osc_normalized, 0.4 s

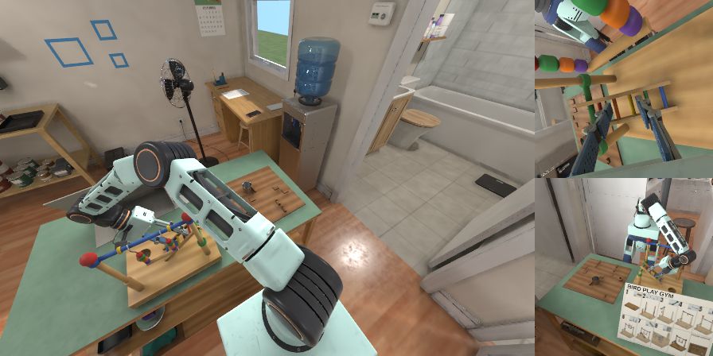R 441 227 109, -24 -57 -79, -2 81 -58, 52. Base. Camera -10 94 751, 61 -36 -70, -50 -87 0

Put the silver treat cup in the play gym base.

[0.020, 0.046, 0.063, 0.000, 0.000, 0.000, 0.24, 0.000, 0.000, 0.000]
